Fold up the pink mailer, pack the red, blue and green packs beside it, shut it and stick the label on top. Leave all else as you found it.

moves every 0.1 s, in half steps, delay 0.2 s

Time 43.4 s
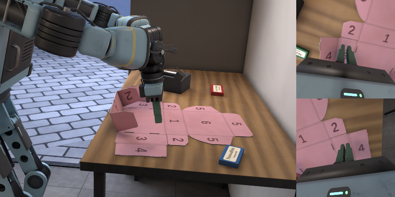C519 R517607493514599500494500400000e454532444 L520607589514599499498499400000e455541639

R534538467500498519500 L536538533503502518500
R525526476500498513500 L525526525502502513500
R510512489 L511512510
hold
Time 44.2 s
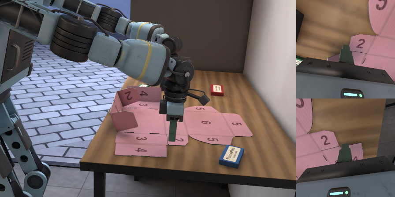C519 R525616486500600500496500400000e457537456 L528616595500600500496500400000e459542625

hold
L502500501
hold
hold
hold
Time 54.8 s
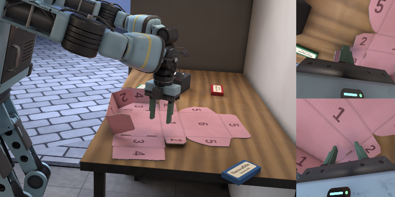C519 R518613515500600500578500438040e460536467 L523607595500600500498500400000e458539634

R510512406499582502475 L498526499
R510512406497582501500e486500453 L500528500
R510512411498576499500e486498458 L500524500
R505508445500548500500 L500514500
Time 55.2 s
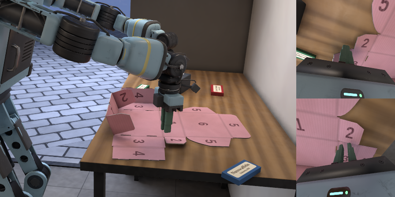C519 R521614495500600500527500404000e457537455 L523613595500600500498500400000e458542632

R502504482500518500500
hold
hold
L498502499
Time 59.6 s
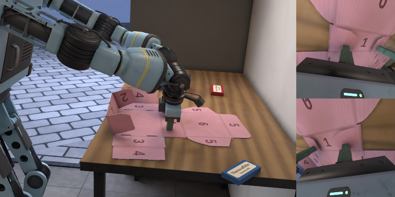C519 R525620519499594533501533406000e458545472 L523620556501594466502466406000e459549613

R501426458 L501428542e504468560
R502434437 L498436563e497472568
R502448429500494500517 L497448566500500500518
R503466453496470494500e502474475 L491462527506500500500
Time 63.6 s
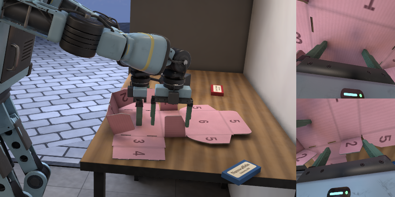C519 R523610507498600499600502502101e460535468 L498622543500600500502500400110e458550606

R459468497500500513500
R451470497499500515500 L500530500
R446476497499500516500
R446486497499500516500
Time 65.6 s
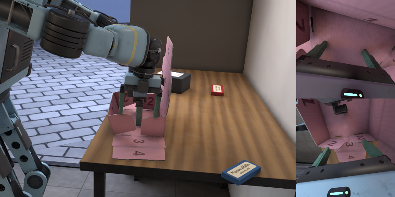C519 R498604506492600498599508511097e455533447 L498622543500600500502500400110e459549606

L499446502500500500483
L502406501
R498512499501500504500 L499400508500500500484e517452526
R496512501 L497414528497500501500e512458546
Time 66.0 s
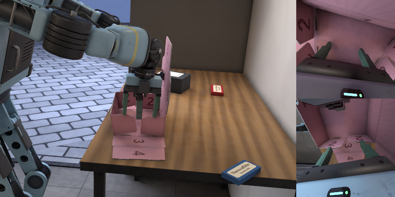C519 R499604506494600499599506512087e455533447 L498611543500600500502500400085e461545610

L499434554493500502487e502470572
L497462579491500501500
L499482592489500501488
L497498598489500503500
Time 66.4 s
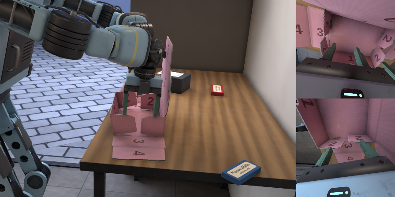C519 R499604506494600499599506511087e455533447 L497596554501600495502495400058e461538625

L497500598489500501489
L497504598489500501500
L498510596487500500488e449494584
L498516596487500500500e447492577
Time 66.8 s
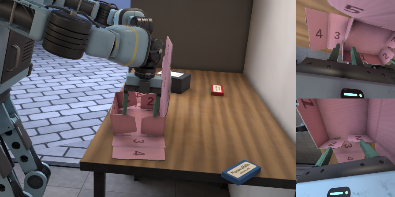C519 R499604506494600499599506511087e455533447 L497595575501599487502487401035e453539646

L498522596489500501488
L497536592489500503500
L499546588489500501489
L497558581489500501500
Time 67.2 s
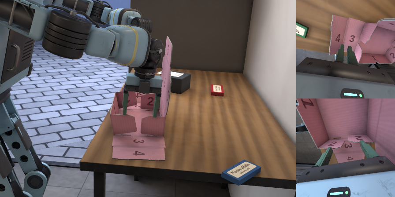C519 R499604506494600499599506511087e455533447 L496601598501597477502477403004e441538661

L499562569489500501500
L499542542494500500500
L499516515498500499500
L502502501
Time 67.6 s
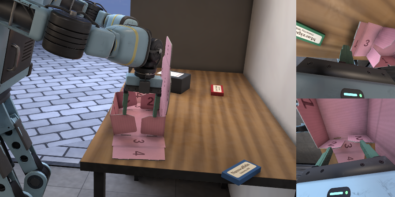C519 R499604507494600499599507511087e455533447 L496610610501596471502471404000e433540667

hold
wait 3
L501502498
hold
hold
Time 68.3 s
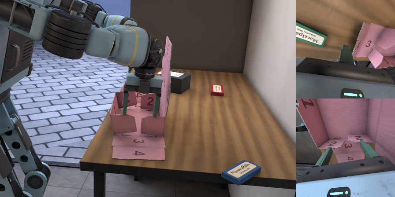C519 R499604507493600499599507512087e455533447 L496610610501596471502471404000e433540667

hold
L501524490492500499500
L501548477483500501500
L499552458477500501500
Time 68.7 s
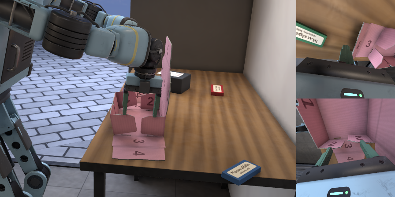C519 R499604507493600499599507512087e455533447 L496612609501595469502469405000e433541666

L503538440475500498500e505530478
L503520434484500499500
L502502437492500499500
L503480453
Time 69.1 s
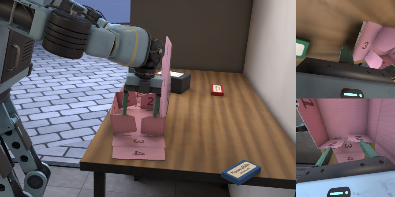C519 R499604507493600499599507512087e455533447 L496620596501589454502454411000e434548662

L502462469500500500510
L502450473502500501509
R496512499499500502492 L502450469502500501528
R499514497499500497500 L504454463503500499500
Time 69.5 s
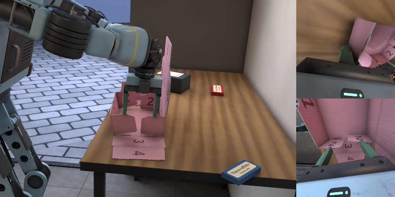C519 R499604507493600499599507512087e455533448 L496613590501589454502454411008e436547660

R501516498500498494500 L502462461504500499540
R503516499501498492500 L502472456506500500500
R501518498501500492492 L501480452508500501525
R498518499 L502490444e531496468
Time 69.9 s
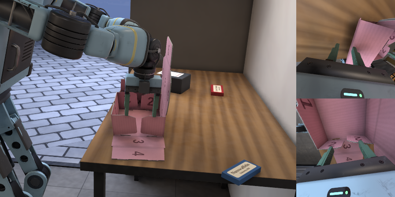C519 R500605507499600500599501512078e455533446 L497605582501590457502457410050e440545658

R496514499 L503500440502500501494
L502512437
L501522439504500501494
L500530449515500501500
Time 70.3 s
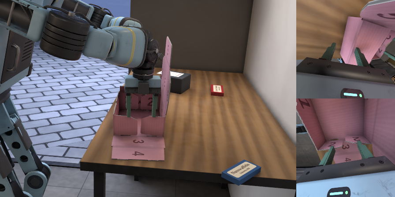C519 R500605507501600500599499512070e455533446 L497604569501591459502459409054e446545650

L502532467525500500488
L503530490531500502500
L501530509529500501488
L501524515517500499500
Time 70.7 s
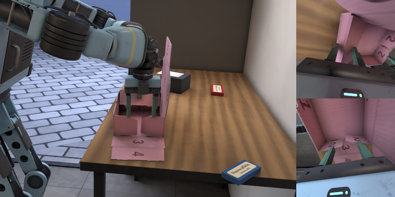C519 R500605507501600500599499512070e455533446 L497610563500596474502474404042e452547639

L501524515508500496500
L511528518523496474500
L520528521540494450500
L518526516531494437500e497510495
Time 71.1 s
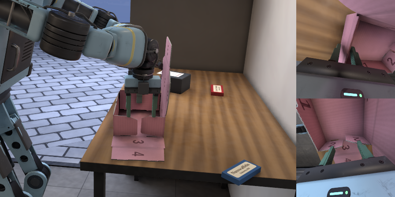C519 R500605507501600500599499512070e454533446 L498615565514599491502490400031e453547637

L509518511514498439489
L502508507504500461500
L501500509502498486478
R497514497499500502500 L501494509
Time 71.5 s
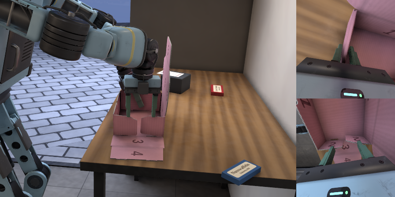C519 R500605507501600500599499512070e454534446 L500617566546589500502499400020e452550637

L502490501
hold
hold
hold
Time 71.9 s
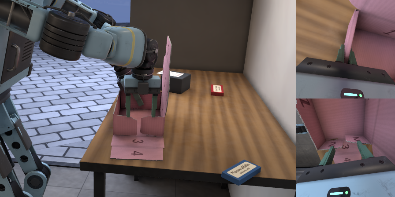C519 R500605507502600500599498512070e454534445 L499616567547588501502501400009e452549638

hold
hold
L503500499496498499508
L503512499497498497500
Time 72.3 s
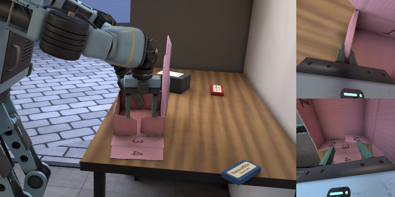C519 R500605507502600500599498512070e454533445 L500616567547588502501501400008e452549637

L502526501498498493508
L500532500
L498538499501498498508
L498544499
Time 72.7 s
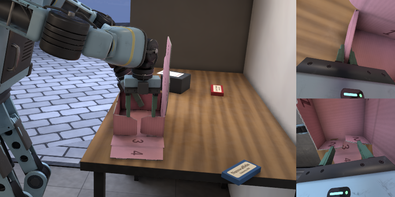C519 R500605507502600500599498512070e454533446 L500618567551586500502499400010e450551638

L498548499
Le497516491
L500540500501500496508
hold
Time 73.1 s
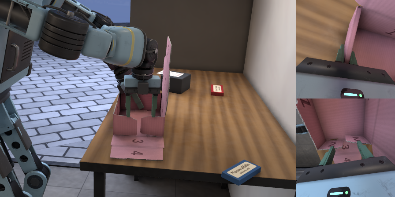C519 R500605507502600500599498512070e454534446 L500620567548588500502499400010e451551637

hold
L500538500502500494500
hold
R497508495499506502490 L501534498502500494505
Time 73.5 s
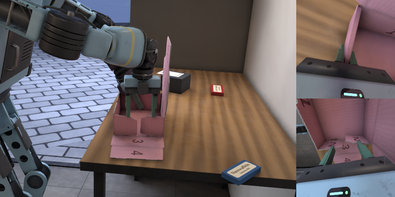C519 R500605507501600500599499512070e454534446 L500620567548588500502499400010e451551637

R499484491499528502500 L501524498
R502462482499552502489 L501516498
R504460463500562500500 L501514498
R501482446501564503490e480486458
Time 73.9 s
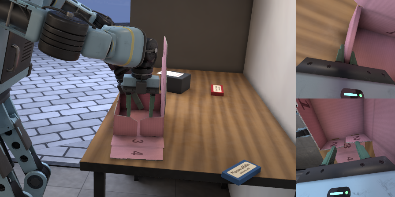C519 R500600504501600500599499485050e454533443 L500620567547588500502499400010e451551637

R501498433501562503500
R502504429501562503490
R501514431501562503500
R500526435499562502490 L502514501
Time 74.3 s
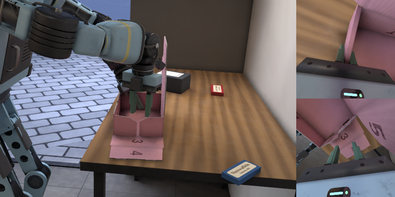C519 R500599490500600501581501442030e449531434 L500620567548588500502499400010e451551637

R502532435500564500500
R502534435502564501490
R502536435501562503500e475508475
R502536435499562502491e478506478
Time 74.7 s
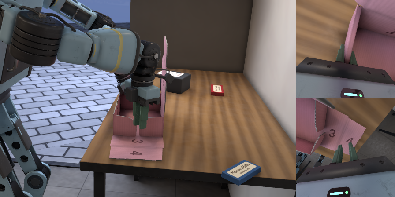C519 R500605477500600502550502414009e442534427 L500620567548588500502500400010e451551637

R502536435499562502500e477508480
R502534442501556503500
R503520465500534500500
hold
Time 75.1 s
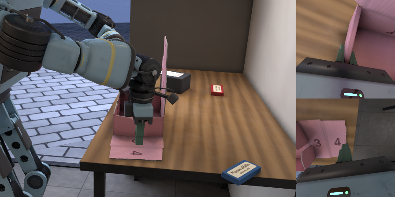C519 R500612464500600503507503400000e437535422 L500620567548588500502500400010e451551637

R500502500
R500502500500500500500
hold
R500510500
R492536498496504501500
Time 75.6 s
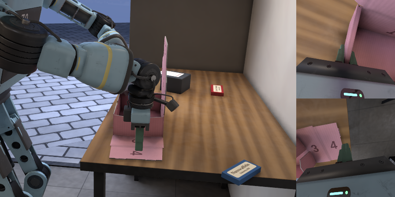C519 R500613463500600503502503400000e437536422 L500620567548588500502500400010e451551637

R485558495493506502500
R488552498496504501500
R497532503
R501516509
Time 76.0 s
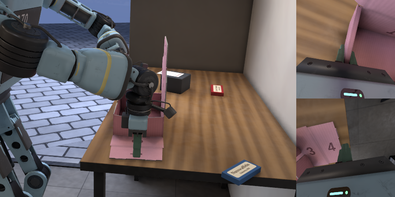C519 R498621462500600500499500400000e436540423 L500620567547588500502500400010e451551637

R501506511
R500502513
R499500515
R501500511502500501500
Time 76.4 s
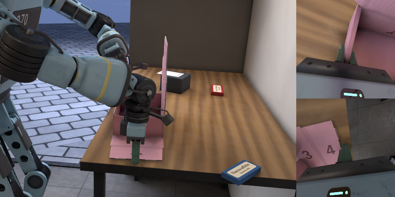C519 R498623464500600500499500400000e437541425 L500620567548588500502500400010e451551637

R502500507508500501500
R501498509523500499500
R501496511538500500500
R501494511546500500500
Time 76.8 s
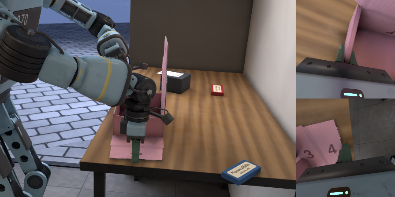C519 R498623465500600507499507400000e436541423 L500620567547588500502500400010e451551637

R501490511544500500500
R503480511532500500500
R502468513517500499500e494488487
R501458521
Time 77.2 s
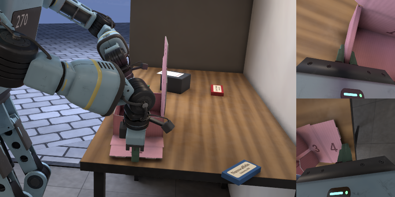C519 R498622465500595532498532405000e430543420 L500620567547588500502500400010e451551637

R501452530
R500450544
R501456555
R501470561
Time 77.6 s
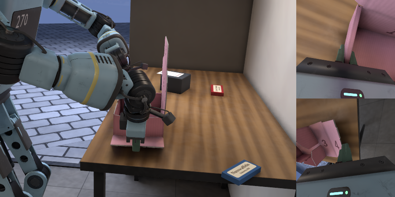C519 R498612469500593536498536407000e431539418 L500620567547588500502500400010e451551637

R502484564
R502502564
R502514547
R501508492504500499500
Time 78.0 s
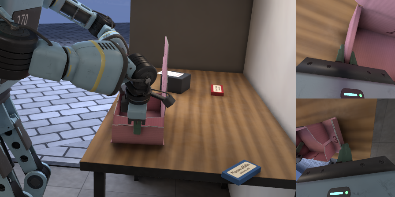C519 R498606481500593537499537407000e434539421 L500620567547588500502500400010e451551637

R500498435503500499500e475484473
R499502399492500499500e475476469
R500508403481500500500
R500510441485500501500
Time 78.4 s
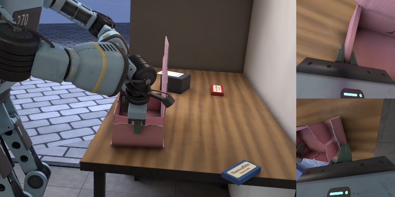C519 R498607473501594535499535406000e431537418 L500620567548588500502500400010e451551637

R502502480
hold
hold
hold
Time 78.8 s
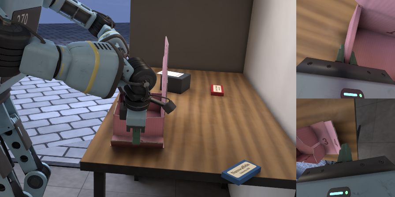C519 R498608465501596529499529404000e430536416 L500620567548588500502500400010e451551637

hold
R502504501
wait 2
R502502501
hold
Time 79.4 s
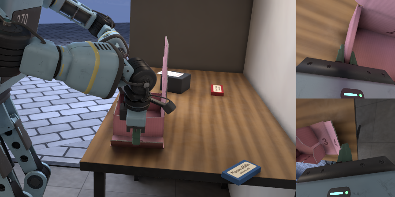C519 R498609465501596529499529404000e430536417 L500620567548588500502500400010e451551637

hold
R502524501504500499500
R503558505513500500500
R502566526521500501500
R503546554525500500500
R503522568521500501500
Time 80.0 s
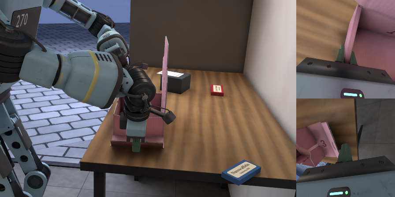C519 R498618468500593537499537407000e430542419 L500620567547588500502500400010e451551637

R502506566511500499500
R500488552504500499500
R501470536502500501510e511486499
R501456528500500500509
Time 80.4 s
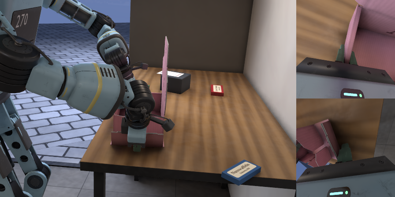C519 R498620481501589546499546411000e432546423 L500620567548588500502500400010e451551637

R501450530497500501524
R501450536496500501500
R500458538496498501537 L500514500
R501470542494498500500
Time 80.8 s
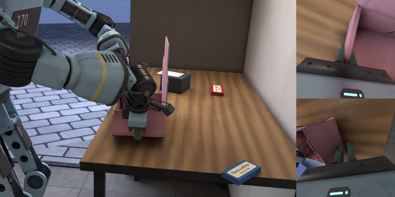C519 R498609487501589545499545411027e434541422 L500620567548588501502500400010e451551637

R500478544492500499522
R500486551494500500500
R502496558497500501495
R503508562
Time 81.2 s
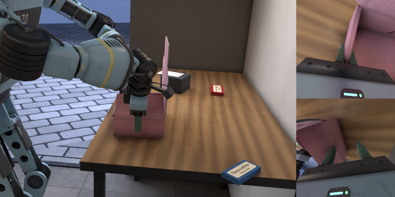C519 R498604498500592540499540408063e439540426 L500620567548588501502500400010e451551637

R502518564498500499490e527508540
R501526555491500501500
R500528538479500501479
R499532516470500501500
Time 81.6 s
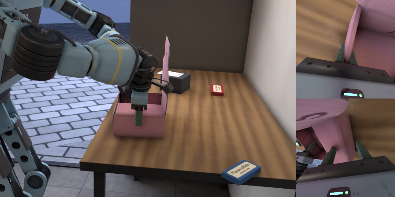C519 R499606509500593538499538407063e445541434 L500620567547588501502500400010e451551637

R501530498468500500476
R500530494479500499500
R499532497496500501500
R505536491488502486500
